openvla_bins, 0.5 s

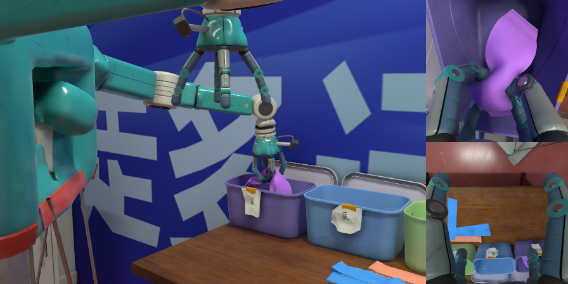R 14 -70 681, 0 99 15, -6 -15 99, 126, tips 0 -73 123, 72 0 123, 0 72 123, -72 0 123. L 169 106 1249, 13 96 23, 15 21 -96, 7, tips 0 1 118, 18 0 118, 0 -19 120, -13 0 119. Camera 443, 0 -99 -15

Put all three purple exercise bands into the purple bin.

128 128 128 128 128 128 255 128 128 128 128 128 128 128 128 128 128 128 128 128 187 134 128 128 128 0 128 128 128 128 128 128 128 128 128 127 128 129
